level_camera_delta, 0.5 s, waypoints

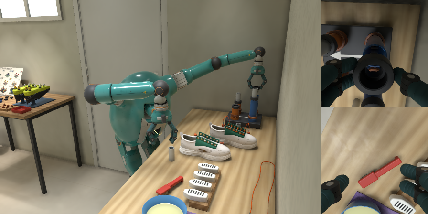R -7 505 1017, 1 100 1, 97 -1 23, 64, tips 0 -41 146, 12 40 147, -12 40 147. L 641 460 1705, 0 100 0, 91 0 -41, 42, tips 0 30 145, 12 -29 146, -12 -29 147. Base. Camera 710, -1 32 95, 100 3 0

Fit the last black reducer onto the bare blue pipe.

R500500500500500500501t500500500i500500500m500500500 L504526503501500500485t500487496i500510498m500511498 B500500500
